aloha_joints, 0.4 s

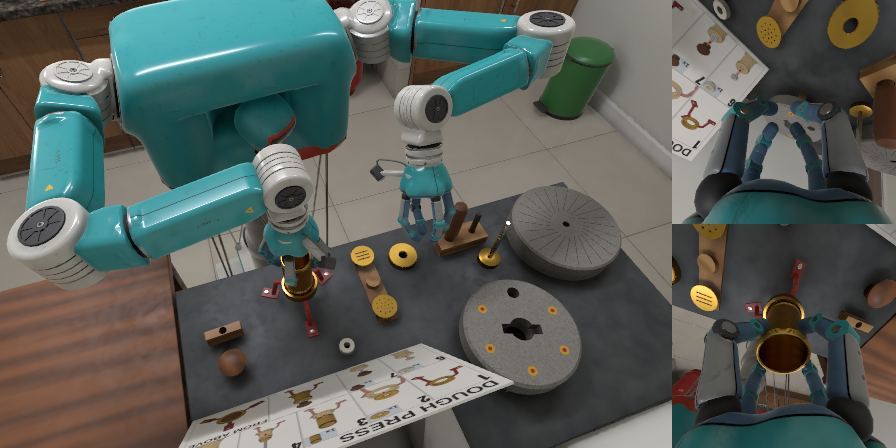R joints 88 28 -64 99 91 -98 -155, 397 -22 144, 0 0 -100, -44 -90 0, 46, tips 0 -31 123, 30 0 122, 0 29 122, -29 0 122. L joints 79 70 -65 134 -114 79 -101, 444 207 166, 53 -10 -84, -84 8 -54, 24, tips 0 19 123, 18 0 123, 0 -19 123, -19 0 123. Torso joints 403. Base. Camera 772 -101 769, -55 23 -81, 38 92 0
[1.373, 1.219, -1.126, 2.345, -1.995, 1.384, -1.768, 0.19, 0.000, 0.019, 0.123, 0.018, 0.000, 0.123, 0.000, -0.019, 0.123, -0.019, 0.000, 0.123, 1.537, 0.486, -1.120, 1.735, 1.581, -1.710, -2.712, 0.36, 0.000, -0.031, 0.123, 0.030, 0.000, 0.122, 0.000, 0.029, 0.122, -0.029, 0.000, 0.122, 0.403, 0.000, 0.000, 0.000]

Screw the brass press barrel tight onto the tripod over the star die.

[1.372, 1.219, -1.127, 2.344, -1.995, 1.383, -1.768, 0.19, 0.000, 0.019, 0.123, 0.019, 0.000, 0.123, 0.000, -0.019, 0.123, -0.019, 0.000, 0.123, 1.530, 0.487, -1.138, 1.738, 1.572, -1.691, -2.191, 0.24, 0.000, -0.013, 0.116, 0.006, 0.000, 0.112, 0.000, 0.006, 0.113, -0.006, 0.000, 0.113, 0.403, 0.000, 0.000, 0.000]
